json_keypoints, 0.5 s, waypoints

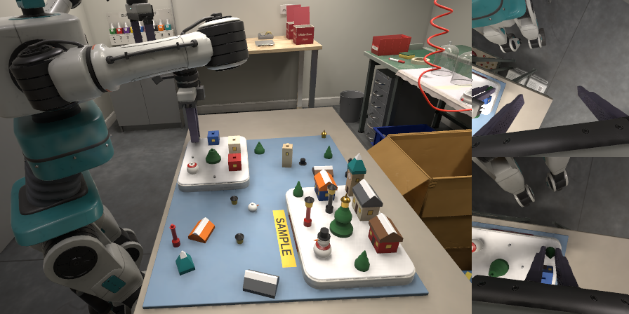R 381 -59 55, 0 0 -100, 54 84 0, 22. L 373 235 264, 0 0 -100, 0 100 0, 128. Base. Camera 42 -856 473, 45 74 -51, 83 -55 -6
{"right": {"points": [381.5, -59.7, 175.1, 369.7, -77.3, 55.1, 392.7, -41.6, 55.1]}, "left": {"points": [373.0, 234.9, 383.6, 373.1, 308.8, 263.6, 373.0, 160.8, 263.7]}, "base": [0.0, 0.0, 0.000]}

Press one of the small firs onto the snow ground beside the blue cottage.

{"right": {"points": [380.9, -59.2, 161.5, 375.8, -68.0, 41.6, 386.8, -51.0, 41.5]}, "left": {"points": [373.0, 234.8, 383.6, 373.0, 308.8, 263.6, 373.0, 160.8, 263.7]}, "base": [-0.1, 0.0, 0.000]}
